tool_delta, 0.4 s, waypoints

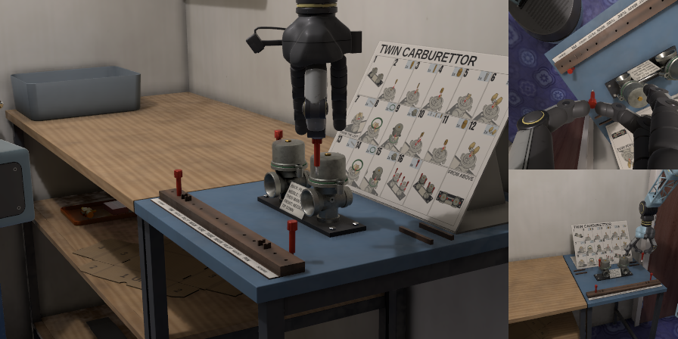R 88 255 1238, 0 100 -1, 12 1 99, 7, tips 0 -17 158, 30 95 176, 0 13 160, -30 105 172. Base. Camera 1232, -1 24 97, 100 3 0

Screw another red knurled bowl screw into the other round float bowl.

R487532498500498404493t500506497i500500500m500490495r500503497 B499500500
